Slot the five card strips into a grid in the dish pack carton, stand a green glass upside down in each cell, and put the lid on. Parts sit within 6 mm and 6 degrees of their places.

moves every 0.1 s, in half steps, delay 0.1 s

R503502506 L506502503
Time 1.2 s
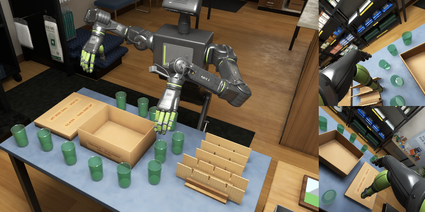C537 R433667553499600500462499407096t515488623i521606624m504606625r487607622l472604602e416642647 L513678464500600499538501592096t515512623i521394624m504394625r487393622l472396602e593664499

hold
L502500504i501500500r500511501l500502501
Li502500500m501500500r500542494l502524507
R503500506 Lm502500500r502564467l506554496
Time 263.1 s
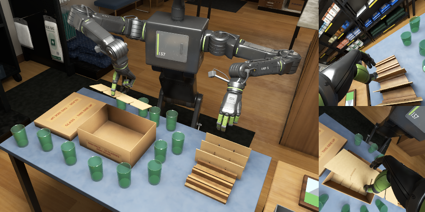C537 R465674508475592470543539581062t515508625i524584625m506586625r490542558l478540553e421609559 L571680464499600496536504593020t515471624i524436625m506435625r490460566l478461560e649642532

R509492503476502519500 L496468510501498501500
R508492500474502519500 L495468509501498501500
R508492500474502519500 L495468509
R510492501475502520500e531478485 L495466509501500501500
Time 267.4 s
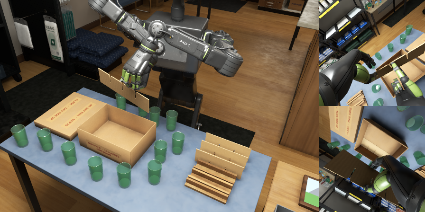C537 R470664502435514426499598520062t515508625i524584625m506586625r490542558l478540553e449589552 L481646486493598519564490576020t515471624i524436625m506435625r490460566l478461560e574624494

hold
L500504506
L502510504497500497500
L502516504494500497500
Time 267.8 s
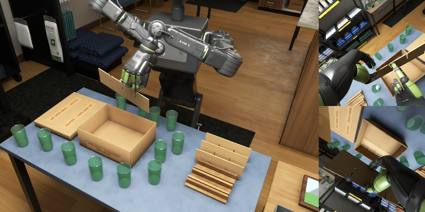C537 R470664502435515426499598520062t515508625i524584625m506586625r490542558l478540553e449589552 L481647486494598518564490576020t515471624i524436625m506435625r490460566l478461560e574624494

L500520506494500497500
L500524506494498497500
L502526507
L502524507499500499500
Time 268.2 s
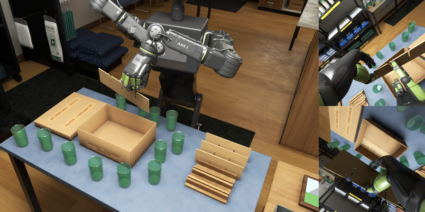C537 R470664502435515426499598520062t515508625i524584625m506586625r490542558l478540553e449589552 L481652486495599514563492577020t515471624i524436625m506435625r490460566l478461560e574626494

L500522506
L500518506t500496500i500503501m500505500
L500512506
L500506506t500496500i500504500m500505500
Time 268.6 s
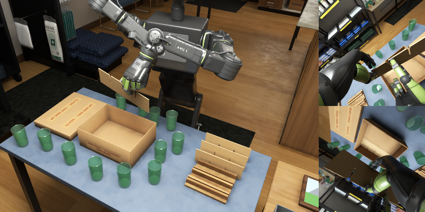C537 R470664502435515426499598520062t515508625i524584625m506586625r490542558l478540553e449589552 L481656486496599514564492577015t515468624i524437626m506439626r490460566l478461560e574628493

Lt500496500i500506500m500505500
Lt500496500i500506500m500505500
Lt500496500i500506500m500505500
Lt500496500i500507500m500506500
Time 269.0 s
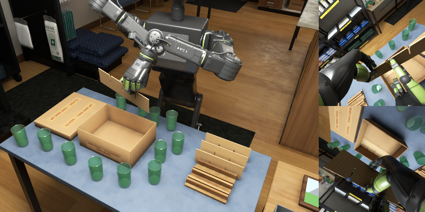C537 R470664502435515426499598520062t515508625i524584625m506586625r490542558l478540553e449589552 L481656487496599514564492577006t515464624i524443626m506444626r490460566l478461560e574628493

Lt500496500
Lt500498500
Lt500495498i499503498m500502498
Lt501490496i498505497m500504497r500500498l501499498
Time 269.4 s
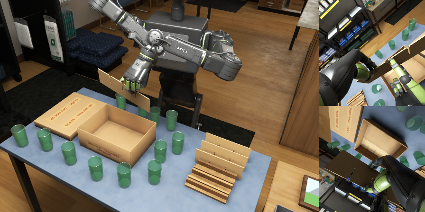C537 R470664502435515426499598520062t515509625i524584625m506586625r490542558l478540553e449589552 L481656487496599514564492577000t515463625i524447626m506448626r490460566l478461560e574628493

Lt501486495i498506497m500505497r500500497
Ll501499497
Lt501488496m499506497r500500497
Li498507498r500500497l500500498
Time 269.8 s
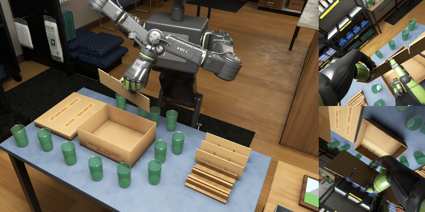C537 R470664502435514426499598520062t515508625i524584625m506586625r490542558l478540553e449589552 L481656487496599514564492577000t515461624i524447626m507448625r490460563l479460557e574628493

Rt500502500i500501500m500499500r500500501l501500501 Lr500500497l500500498
Rt500495501i500506501m500504501r500499502
Rt500488500i500513500m500511500r500499504l501499505 Lr500500497l500499498
Rt500485499i500514500m500514500l500499504
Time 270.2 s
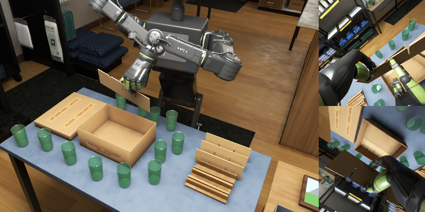C537 R470664502435515426499598520067t515506625i524588626m506588626r490541559l479540554e449589552 L481656487496599514564492577000t515461624i523448626m506448625r491460560l479460555e574628493

Ri500510499 Lr500499497l500499498
Rr500500502l500500502
Rr500500502 Ll500499498
Rr500500502l500500502 Lr499499499
Rr500500502
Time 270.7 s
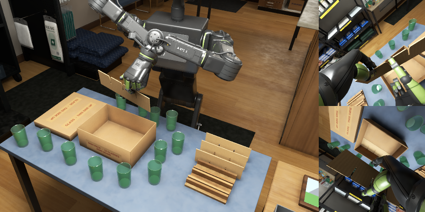C537 R470664502435515426499598520092t515493624i524600625m506601626r490541564l478539559e449589552 L481656487496599514564492577000t515461624i523448626m506448625r490459557l478458551e574628493

Rl501500501
Lr500498499
Rr500499501
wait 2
R506500508
R512498514e494520486
R522498523e492526482
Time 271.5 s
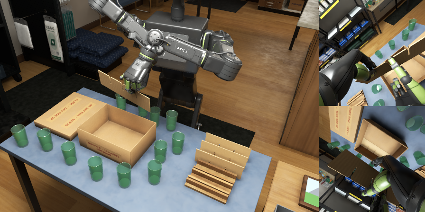C537 R471664503435514425499598520092t515493624i524600625m506601626r490540566l479539559e449589552 L481656487496599514564492577000t515461624i523448626m506448625r490457556l478458551e574628493

R529496536e498526479
R537494543
R539494543
R536494540
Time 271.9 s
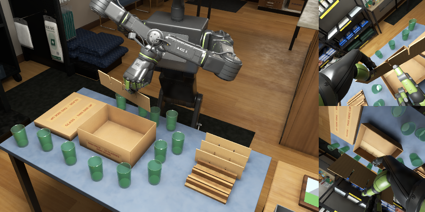C537 R477663510435515425499598520092t515493624i524600625m506601626r490540566l479539559e453590550 L481656487496599514564492577000t515461624i523448626m506448625r490457556l478458551e574628493

R528494532
R519498521
R509500511
hold
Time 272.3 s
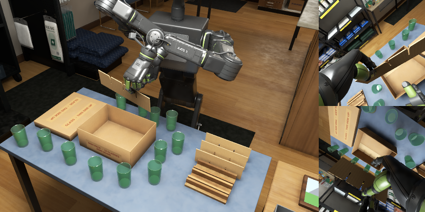C537 R482661515435514425499598520092t515493624i524600625m506601626r490540566l479539559e457589549 L481656487496599514564492577000t515461624i523448626m506448625r490457556l478458551e574628493

hold
hold
L524504489499498501500
L549506472497496500500
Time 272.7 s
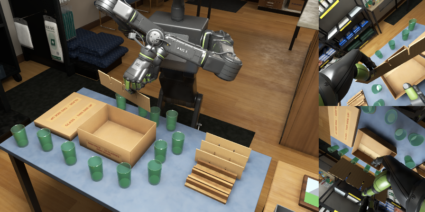C537 R482661515435514425499598520092t515493624i524600625m506601626r490540566l479539559e457589549 L483657485495599513563492577000t515461624i523448626m506448625r490457556l478458551e576628493

L575510453497494500500
L596512439494492500500e576524501
L607518439494492500500e587522508
L612522446494492500500
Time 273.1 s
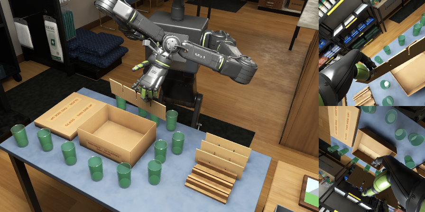C537 R482661515435514425499598520092t515493624i524600625m506601626r490540566l479539559e457589549 L502659472494599510559495581000t515461624i523448626m506448625r490457556l478458551e595632494

L613524453496492499500
L612524457496490499500
L613526459496490499500
L612526457494492500500
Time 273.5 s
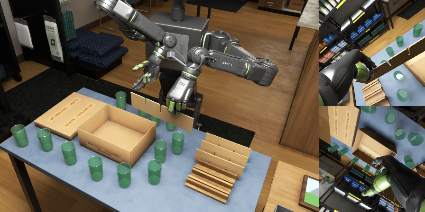C537 R482661515435514425498598520092t515493624i524600625m506601626r490540566l479539559e457589549 L528665461494600506553498585000t515461624i523448626m506448625r490457556l478458551e617638501

L612526457494492500500e563518535
L613526456496490499500e553512537
L615526457496490499500t501488496m500505498
L609526460494492500500
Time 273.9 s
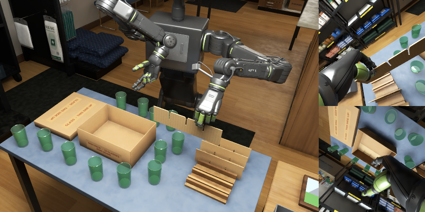C537 R482661515435514425498598520092t515493624i524600625m506601626r490540566l479539559e456589549 L550670451494600502548501588000t515461624i523448626m506448625r490457556l478458551e630640510

L588520468494494500500
L562512479496494499500
L528506491
L506502500
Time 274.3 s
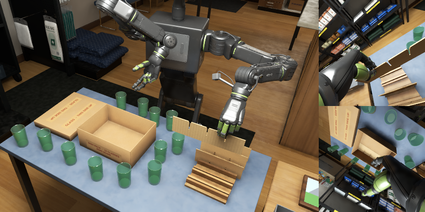C537 R482661515435514425498598520092t515493624i524600625m506601626r490540566l479539559e456589549 L568674444494600499543504590000t515461624i523448626m506448625r490457556l478458551e640642519

hold
hold
Rt501500500 Li499506498
Rt517509502i501507498m500503500r500500501
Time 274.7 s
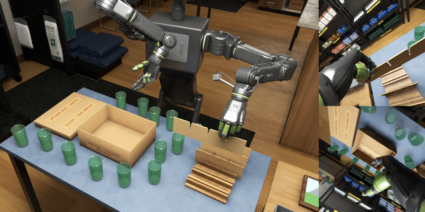C537 R482661515435514425498598520092t515493624i524600625m506601626r490540566l479539559e456589549 L567674444494600499544504590000t515461624i523448626m506448625r490457556l478458551e640642519

Rt547537496i501519492m500517498r500500517l500499506
Rt558565478i502530484m499537489r496527548l496507529
Rt538584459i502533476m498545479r493579546l488539544
Rt498578454i502522482m498528485r493598516l479576523
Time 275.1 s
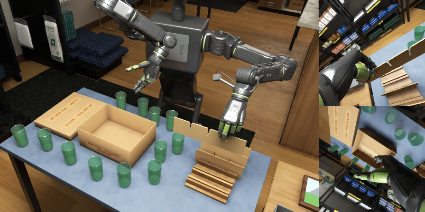C537 R482661515435514425498598520073t570539614i525625614m506628620r488549602l480541579e456589549 L567674444494600499543504590000t515461624i524448626m506448626r490457556l478458551e640642519

Rt479550469m499513490r496577484l483571501
Rt485518490i500505494m500507493r500526487l495545483
Rt493502501i501499501m500497503r500504497
Rt495493510i502491509m500450521r501477514l501496502
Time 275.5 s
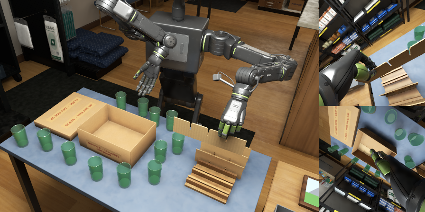C537 R482661515435514425498598520031t561600577i527641598m505651605r483637605l460619589e456589549 L567674444494600499544504590000t515461624i524448626m506448626r490457556l478458551e640642519

Rt487487515i502476519m500400502r505424508l507456515
Rt479482515i501472519m501402459r507403470l516423494
Rt478485509m501442442r506429444l516430462
Rt486491503i500490505r503474450l517465455
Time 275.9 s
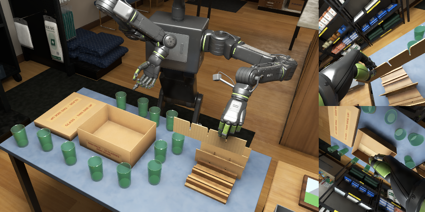C537 R482661515435514425498598520000t539583594i529613619m505541581r490539584l473543586e456589549 L567674444494600499544504590000t515461624i524448626m506448626r490457556l478458551e640642519

Rt495497499i500496502l506494470
Rt499497502m500500493r500500494l499500489
R499500504501500501500t499498501m500501495r500501495l500501495
R492496500509492505500t499498501
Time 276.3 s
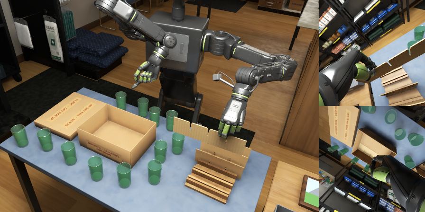C537 R482661515435514425498598521000t533579595i529610621m505540565r490537561l478537555e456589549 L567674444494600499544504590000t515461624i524448626m506448626r490457556l478458551e640642519

R482488496519482509500
R464478491529470516500
R454472487537460522500
R451470484542456526500
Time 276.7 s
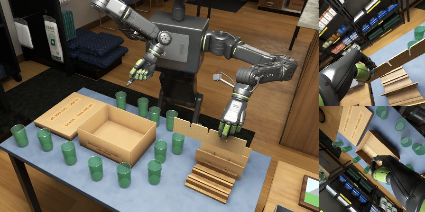C537 R476657512449524417480590538000t533578595i529610621m505540564r491538559l478538554e445588555 L567674444494600499544504590000t515461624i524448626m506448626r490457556l478458551e640642519

R453468480542456526500
R453468480542456526500
R453468480543456527500
R454468479543456527500e462512525
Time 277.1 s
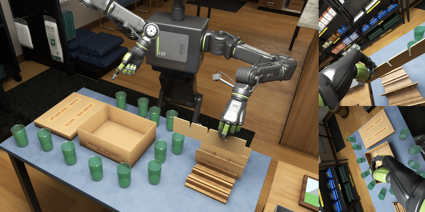C537 R466651507471544415449568552000t533578595i529610621m505540564r491538559l478538554e433588565 L567674444494600499544504590000t515461624i524448626m506448626r490457556l478458551e640642519

R454468479542456526500e469512521
R454466479542454526500e476514513
R456468477543454527500
R456472477542456526500
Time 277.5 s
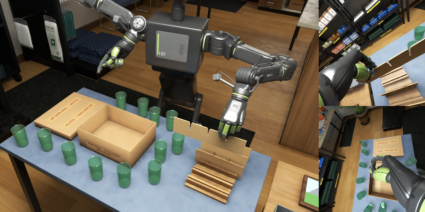C537 R456644501487567426421538548000t533578595i529610621m505540564r491538559l478538554e427588572 L567674444494600499544504590000t515461624i524448626m506448626r490457556l478458551e640642519

R460482478539454526500
R473516485535450525500
R487554490530446520500
R496578496527442518500
